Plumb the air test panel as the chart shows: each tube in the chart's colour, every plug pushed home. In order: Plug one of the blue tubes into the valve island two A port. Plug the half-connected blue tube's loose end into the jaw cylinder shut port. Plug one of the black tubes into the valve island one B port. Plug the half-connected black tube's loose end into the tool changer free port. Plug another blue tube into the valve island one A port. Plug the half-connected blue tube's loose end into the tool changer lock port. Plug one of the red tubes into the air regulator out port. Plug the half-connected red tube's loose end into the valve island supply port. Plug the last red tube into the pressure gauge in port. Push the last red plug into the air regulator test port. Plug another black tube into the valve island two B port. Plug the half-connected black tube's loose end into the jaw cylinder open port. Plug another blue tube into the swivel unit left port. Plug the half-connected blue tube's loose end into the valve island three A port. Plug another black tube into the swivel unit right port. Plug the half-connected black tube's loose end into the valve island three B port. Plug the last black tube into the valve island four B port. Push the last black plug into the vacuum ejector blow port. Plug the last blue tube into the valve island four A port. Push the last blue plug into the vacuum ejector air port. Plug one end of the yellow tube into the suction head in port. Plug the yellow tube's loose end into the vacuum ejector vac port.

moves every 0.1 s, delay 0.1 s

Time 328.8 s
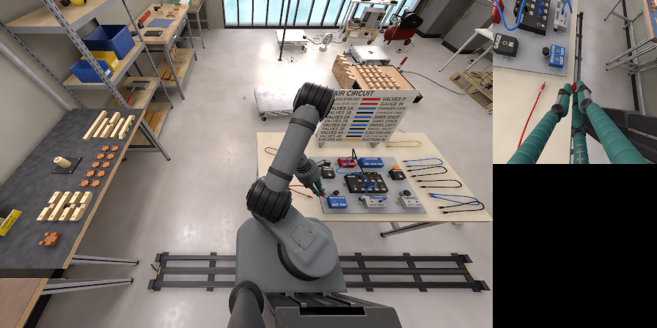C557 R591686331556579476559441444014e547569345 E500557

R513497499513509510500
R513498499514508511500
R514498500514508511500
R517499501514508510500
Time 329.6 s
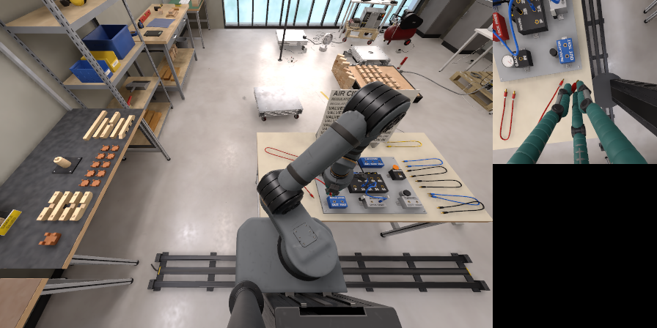C557 R604685331525597501552488415014e570558322 E500557

R523503501514509510500
R523503502514508510500
R523504502514508510500
R523504502514508510500
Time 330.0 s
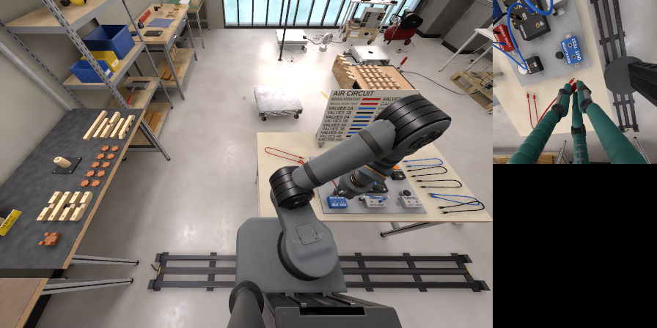C557 R614687332510598518540513409014e585560313 E500557

R523504502515508510500
R523505502514509510500
R522507503514508509500
R518512503512507508500
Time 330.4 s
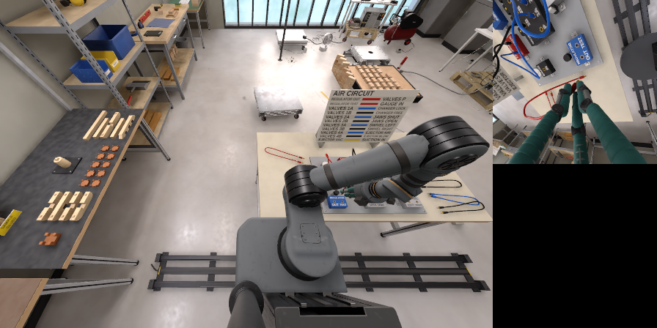C557 R624689332499593537525536410014e602566304 E500557

R514519502509506506500
R509528502506504504500
R505535501504502502500
R502539501
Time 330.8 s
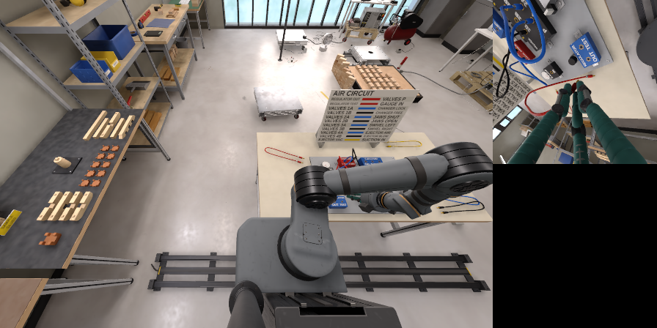C557 R631698333492586550513551415014e617582297 E500557

R500539500
R499533500
R499526500
R500518500
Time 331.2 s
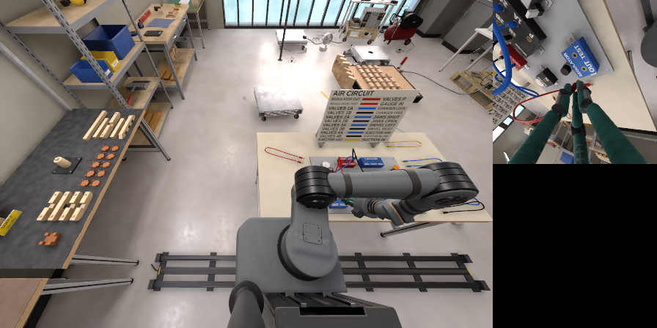C557 R631712333492585552512552416014e620593296 E500557

R500511500
R500505500
hold
hold
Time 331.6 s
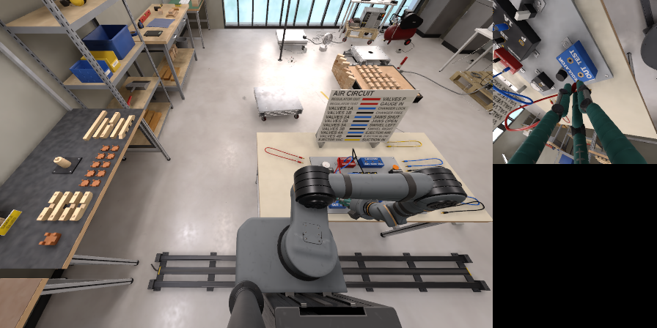C557 R631718333493586551513552415014e621598296 E500557

hold
hold
hold
R500502499501501499500
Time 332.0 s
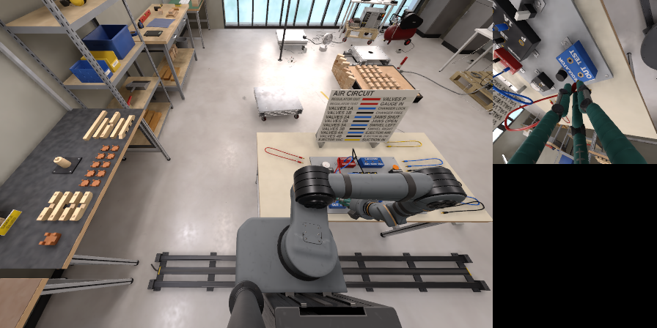C557 R631718333493586551513552415014e621598296 E500557

R501505499
R501508499502501499500
R501510499502502498500
R500510500
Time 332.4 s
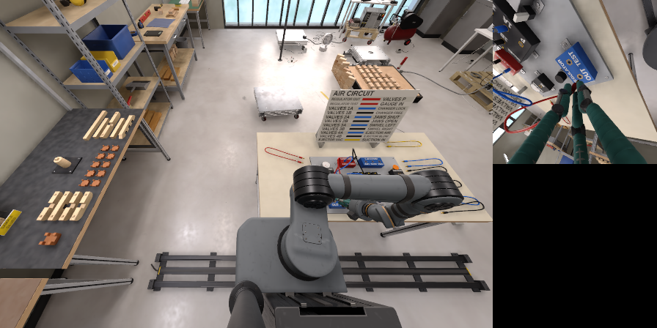C557 R631720333494585552512553416014e621600295 E500557

R499507502
R499506502
R499506501
R500504500
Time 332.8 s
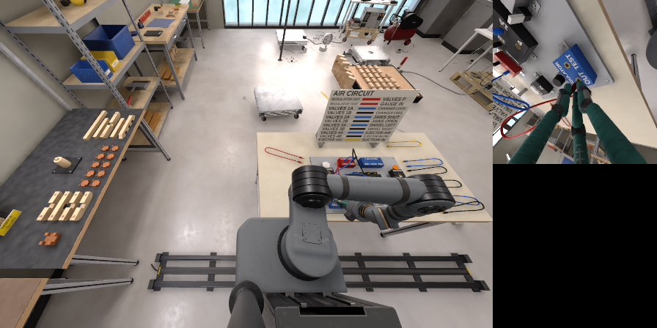C557 R631724333496584553512553416014e620605295 E500557

R500503500
R500502500500500500500
hold
hold
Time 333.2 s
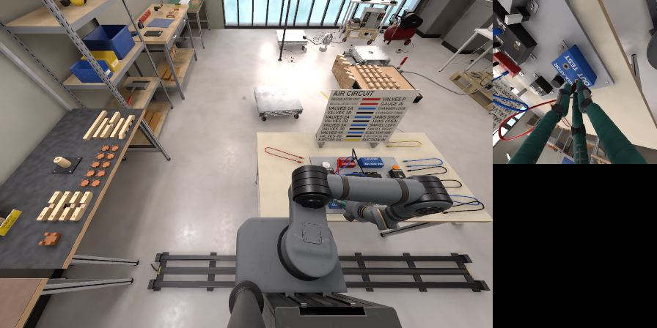C557 R631725333497584554512554417014e620605295 E500557

hold
R500502500
R500503500
R500506499
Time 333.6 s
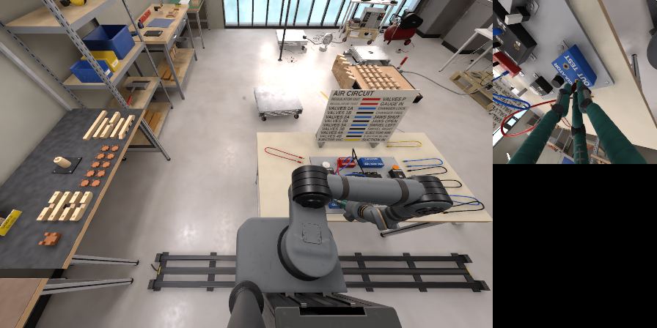C557 R631725333497584554512554417014e620605295 E500557

R500508499
R500509500
R499510500
R499510500
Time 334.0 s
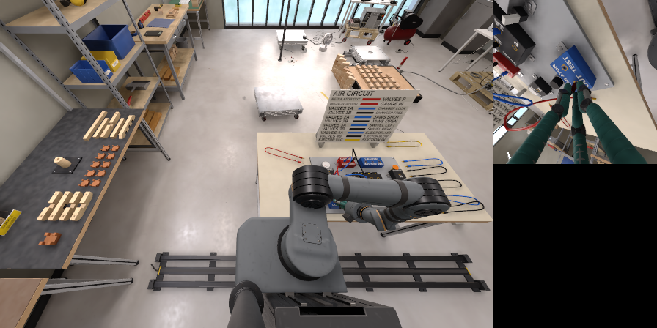C557 R631727334497584555512555417014e621608294 E500557

R499508500
hold
R499507500
hold
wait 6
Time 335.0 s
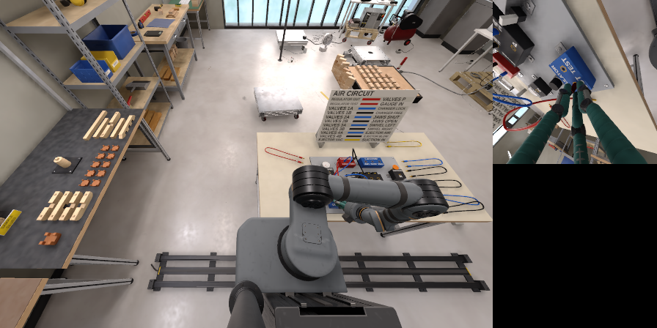C557 R631727334497583555512555418015e621609294 E500557

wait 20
R499504500
R499501500498500501510
hold
R499500500499500500500
hold
